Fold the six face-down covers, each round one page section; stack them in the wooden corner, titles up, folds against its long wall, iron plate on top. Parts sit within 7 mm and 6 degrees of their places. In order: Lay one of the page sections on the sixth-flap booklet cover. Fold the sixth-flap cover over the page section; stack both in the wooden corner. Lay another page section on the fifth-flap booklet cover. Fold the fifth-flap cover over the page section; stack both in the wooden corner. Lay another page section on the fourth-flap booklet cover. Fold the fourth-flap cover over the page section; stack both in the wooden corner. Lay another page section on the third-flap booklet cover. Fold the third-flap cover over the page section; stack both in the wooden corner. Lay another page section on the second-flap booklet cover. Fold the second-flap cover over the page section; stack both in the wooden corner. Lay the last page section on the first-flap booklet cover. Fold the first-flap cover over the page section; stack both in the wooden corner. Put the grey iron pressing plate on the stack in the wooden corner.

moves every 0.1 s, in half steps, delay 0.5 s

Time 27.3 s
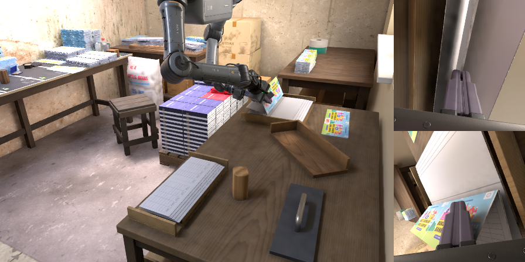C525 R583631603555568549449573454000e480568530 L580638644587520454518402491002e523567726

R485536500
R485534500
R487534499
hold
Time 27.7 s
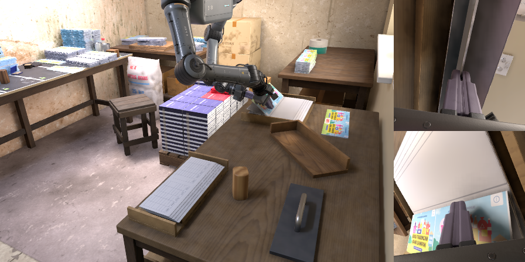C525 R588640608547578541442562448000e492572538 L580640644586521454519402490002e523568725

R482532499
hold
hold
hold
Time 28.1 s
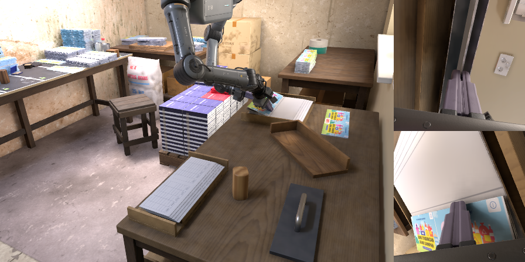C525 R588643608548576543443565449000e491573538 L580640644586522455519402490002e523568725

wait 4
R483528501
R491512500
R497494499
R497480499
R498472501
R502480499
R500494500
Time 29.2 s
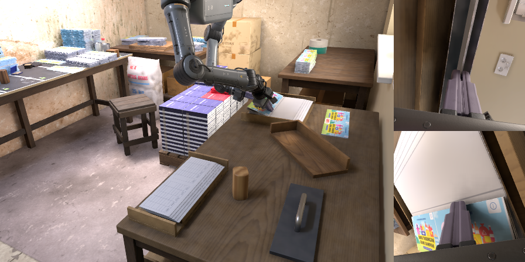C525 R588643608549576543443565450000e491573538 L580640644586522455519402490002e523568725

hold
hold
hold
hold
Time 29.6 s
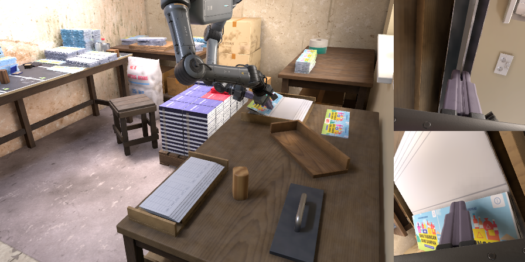C525 R588639608547578541442562448000e492572538 L580640644586522454519402490002e523568725

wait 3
R496486495500500500522
R489468490 L500498500
R479448483502502499500 L500484500
R468438477505504496500 L503466501
R451452465512510484500 L510446502
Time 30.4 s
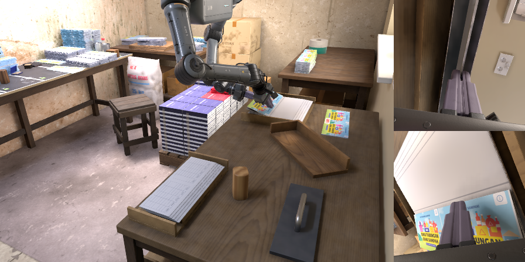C525 R588638608547578541442562448000e492572537 L580639644586522454519402490002e523568725

R435472459518516472500 L523436503500496500500
R427486454522522466500 L551452501501486502500e516498512
R425492450522528466500 L583472500502478504500
R426494443516534471500 L604486497502474504500
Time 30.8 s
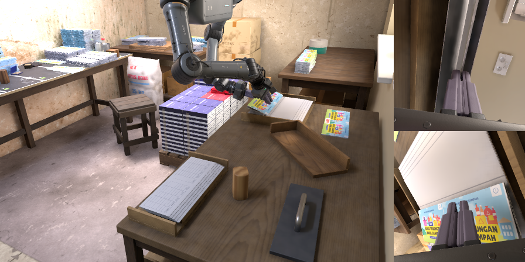C525 R584629605548577542442563449012e489570534 L580637644586522454519402490002e523567726

R429498444512542477500 L605494499502474505500
R431502448509548487500 L603498500503476507500
R434504451506550493500 L602500502501480508500
R438504451501550497500 L602502502501484508500
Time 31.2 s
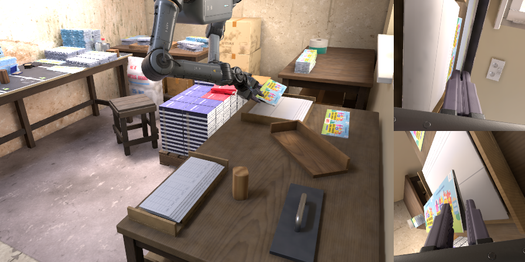C525 R570624596567560543450580467022e464564528 L588626645589523461521403491002e526564732

R439506453501550502500 L602504502501484508500
R441508456500550504500 L601502501501482506500
R441508456499550507500 L602500498502480504500
R441506456500552509500 L601498496501476502500
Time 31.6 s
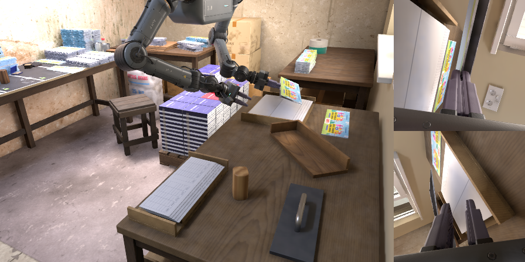C525 R555623585585547523454588489022e440557531 L612625645593528478528404493002e530571725

R443506460500550509500 L600498494500472500500
R450506467500542509500e486514546 L593498493501472497500
R463506475499532507500 L583496494501474497500
R478504486499518503500 L561496494501480497500
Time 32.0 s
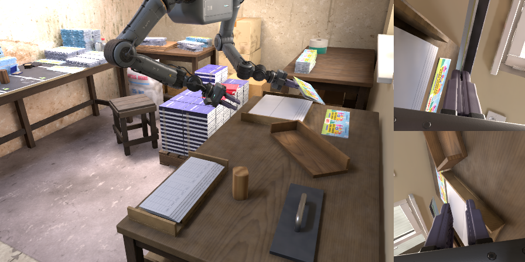C525 R542624575587549491452587507022e429555539 L634625645594533491533406497002e538577716

L540498495499486498500
L517500499499492498500
hold
hold
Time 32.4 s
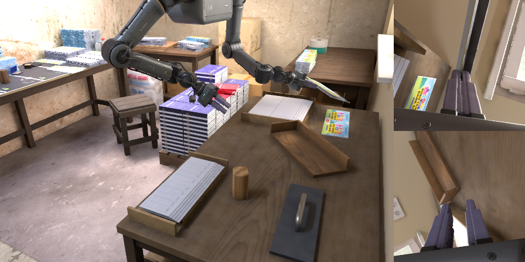C525 R531625567577554467451584522022e423557549 L654625644594533508533406502002e549584698

hold
hold
B500499500
B501494500
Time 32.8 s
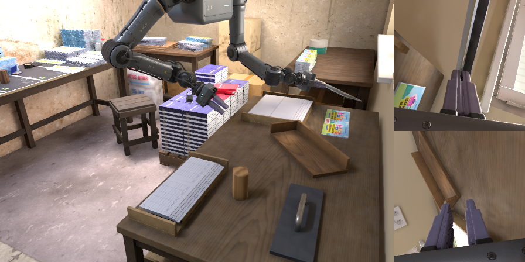C525 R528625565574554460452584526022e423558552 L664625643593531519531405506002e555586687

B501486500
L498500496 B502478500
B503471500
B503464500
B504458500
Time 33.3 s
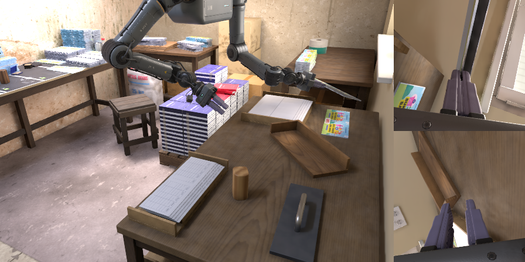C525 R528625565574554460452584526022e423558552 L663624643593531519531405506002e555586686

B505452500
B505447499
B505443499
B506439500
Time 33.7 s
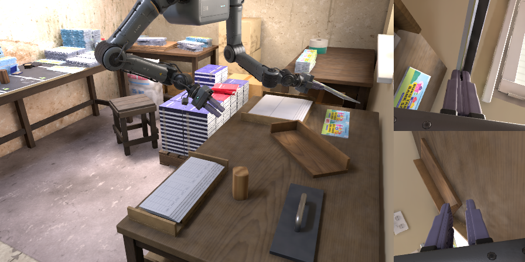C525 R523625556574554460452584526022e418558545 L658624634593531519531405506002e550586679

B506436500
B506433500
B507431500
B507430500
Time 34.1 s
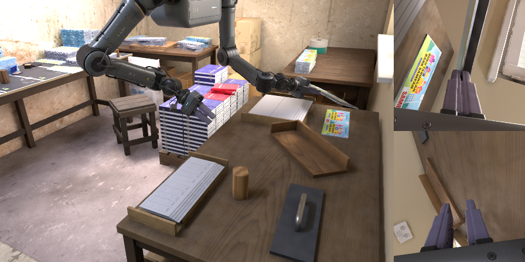C525 R511625537574554460452584526022e407558527 L646624615593531519531405506002e539586661

B506430499
B506431499
B507433500
B507435500
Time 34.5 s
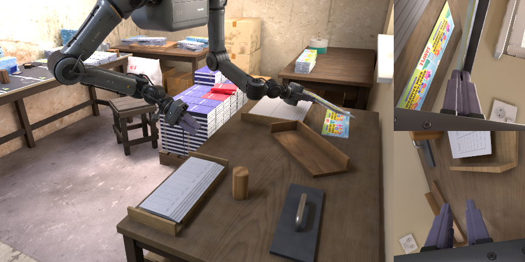C525 R496625512574554460452584526022e392558503 L631624590593531519531405506002e524586637

B506438500
B505441500
B505446500
B504451499
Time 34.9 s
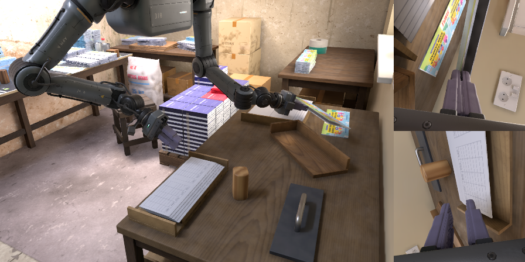C525 R479625486574554460452584526022e375558476 L614624563593531519531405506002e508586610

B504457499
B504463500
B503469500
B502476500
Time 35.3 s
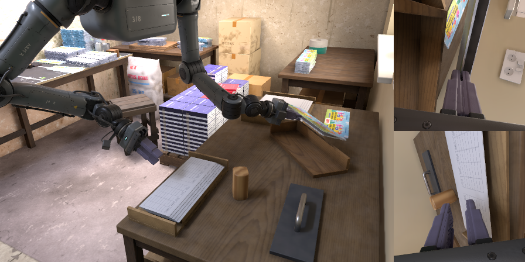C525 R465625462574554460452584526022e361558452 L600624540593531519531405506002e493586586

B502483500
B501490500
hold
hold
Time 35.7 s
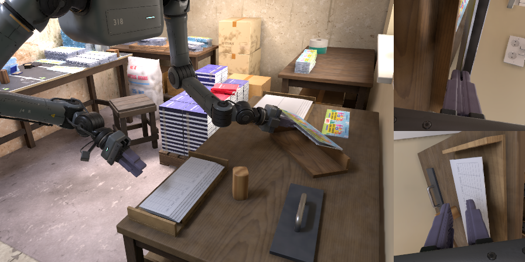C525 R455625446574554460452584526022e350558435 L590624524593531519531405506002e483586569

hold
hold
hold
hold
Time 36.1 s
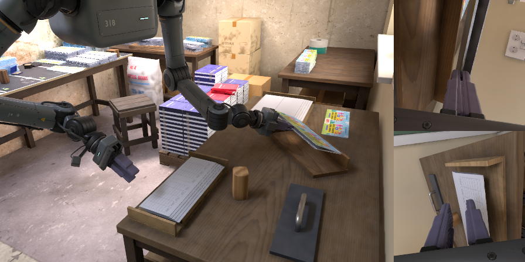C525 R451625441574554460452584526022e346558428 L587624518593531519531405506002e478586562

hold
L503514503
L507530506500498500500
L510544508501498502500
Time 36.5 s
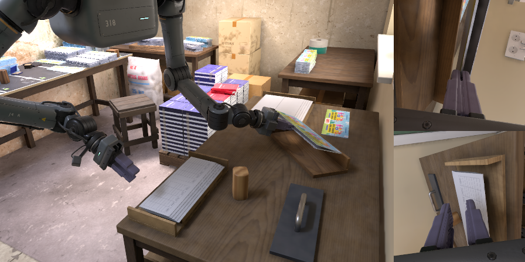C525 R452625441574554460452584526022e346558429 L587624519593531519531405506002e478586562

L512554508499500503500
L513548509
L511536510
L510526508
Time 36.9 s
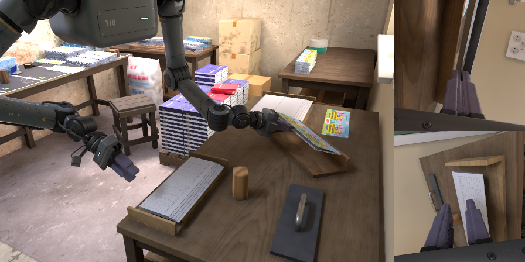C525 R451625441574554460452584526022e346558428 L587627519593531519531405506002e479586562

L509518509501500502512
L505508506
L501502502
hold
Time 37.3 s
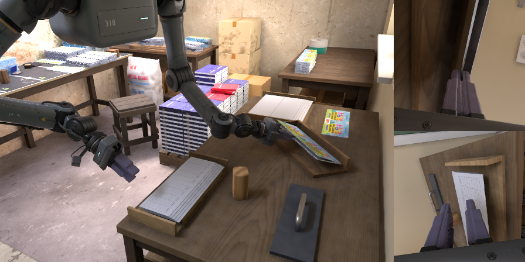C525 R451625441574554460452584526022e346558428 L590637521593532519531405507002e481586559

hold
hold
hold
hold
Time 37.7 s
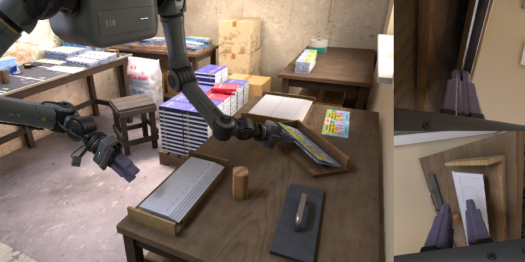C525 R452625441574554460452584526022e346558428 L592640523593533519532406506002e483586559

R500502500 L500502500
R502518499498500496500 L502506499498500510500
R505536498497500493500 L502510499496500520500
R510556498494500487500 L503514501493500529500
R514570496492498486500 L501518502493500534500
R522566490492498488500 L498512501494500531500
R528550485496500491500 L494508501495500524500
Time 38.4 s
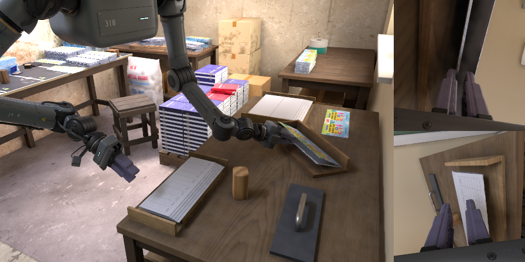C525 R451625441574554460452584526022e346558428 L591640523592533519532406506014e483586559

R529530482 L480504496498500514500
R524514485 L469500494498500505508
R512504492 L465482491
R504500498 L469460494
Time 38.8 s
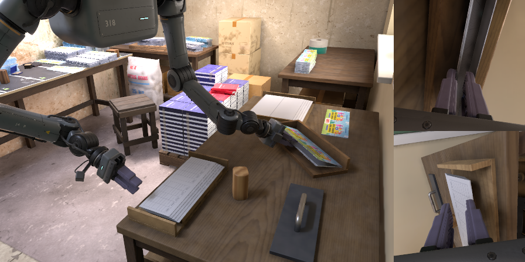C525 R453635441578548458458588523022e350564433 L592643522585549518548413510014e483586561

R501490502499500498500 L466438493502500499500
R500480500495500494500 L457428491501504497500
R497480499491500484500 L433446488501512493500
R496486502488500477500 L409472488502516490500
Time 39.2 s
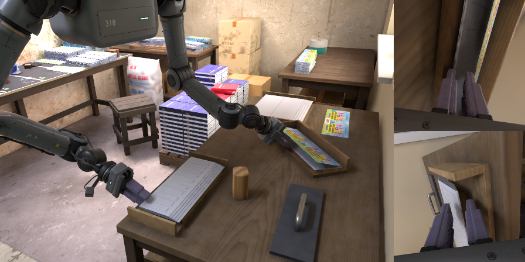C525 R460644437580542457463591520022e355569436 L588644522577562516560421512014e481586562

R495490504488500479500 L397490491501520488500
R499492503490500483478 L395498495501522487500
R500494500 L395500501501520487500
R500498500 L395502505501520487500
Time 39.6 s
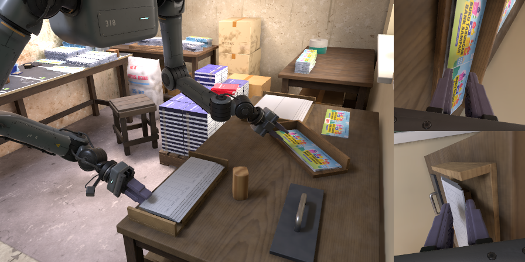C525 R460642437581540457465592519022e355569436 L580632520578561515560421511022e475586565

L395502510499520487500
R500498500 L395502516498520490500
R501488502499500498500 L395502516499524494500e475456571
R500474500498500495500 L394504513501526497500e483454569
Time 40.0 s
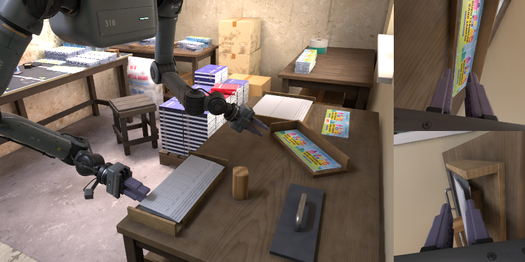C525 R460640437586523454480597511022e357571440 L558628518584555503554416502022e461582578

R498458501497500493500 L394504513501528502500
R498444501496500491500 L394504513502530504500
R509438509495498489500 L399502510502530505500
R522440519495498489500e503498492 L409502508502528505500
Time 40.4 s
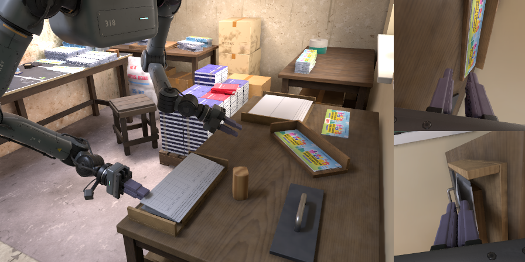C525 R460639437586522454481598510002e357571440 L535628520588547490547412495022e450574593

R543460531493496490500 L433502506502522505500
R560480545495494489500 L456502504502514504500
R567490556496494491500 L479500503501506502500
R561494558498494495500
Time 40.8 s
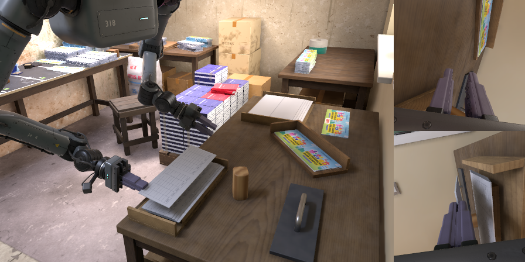C525 R459631437587516454485599508001e354569438 L511629523583548472545412484022e447563608

R554498561498496496500
R546502567
R538504575501502502500
R531506578504502505500
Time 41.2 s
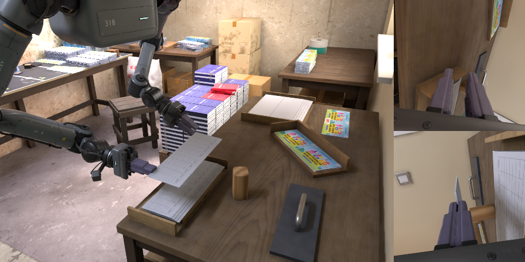C525 R468622444589508456493600504001e358572440 L495629524576551460545414476022e447555615

R524508577505504506500
R518508573504506509500
R514508570504506509500e526506558
R510508561505504506500e525502550
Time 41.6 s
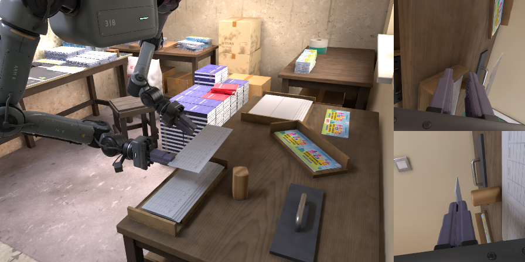C525 R480621458591504458496600502001e366578450 L494629524575552459545414475022e447555615

R505506541502502505500
R503504525502502505500
R501502513
hold
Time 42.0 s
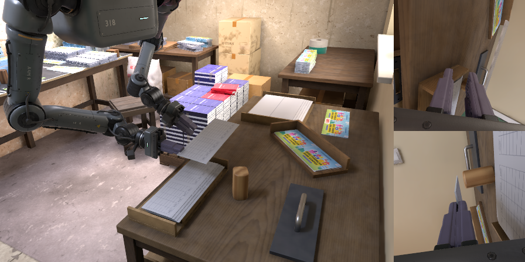C525 R486622475589510455491599504001e373581465 L494629524575552459545414475022e447555615

hold
hold
hold
hold
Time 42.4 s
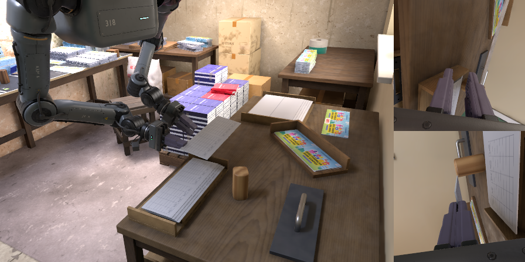C525 R487624485587515453486599507001e376581474 L494629524575552459545414475022e447555616

B500504500
B499511500
B498518500
R502500505 L502500505 B497525500
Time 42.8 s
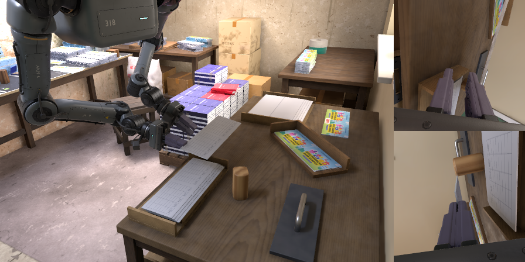C525 R487624486587516453486599507001e377581475 L494629524575552459545414475022e447555616

B497532500
B497539500
B496545501
B495550501
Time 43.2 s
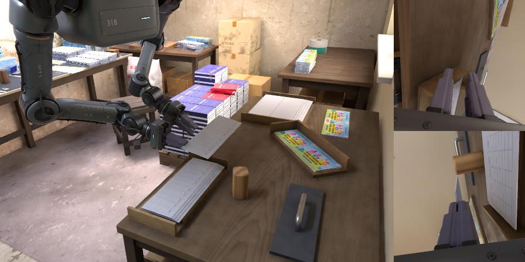C525 R489624488587516453486599507001e378581476 L496629526575552459545414475022e448555617

B495554500
B495559500
B494563500
B493565501
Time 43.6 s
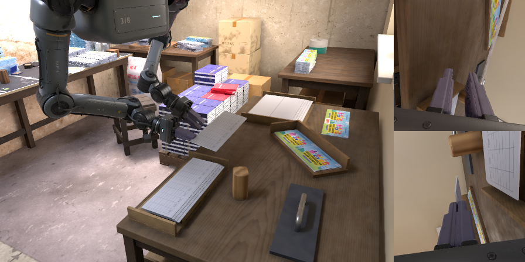C525 R497624501587516453486599507001e385581488 L504629539575552459545414475022e455555629

B493567501
B494569500
B494570500
B494570501
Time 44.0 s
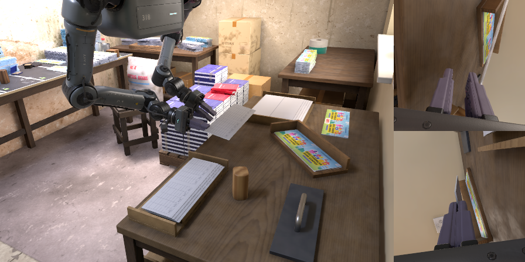C525 R510624522587516453486599507001e398581508 L517629561575552459545414475022e468555649

B493569501
B493567500
B494564500
B495561501
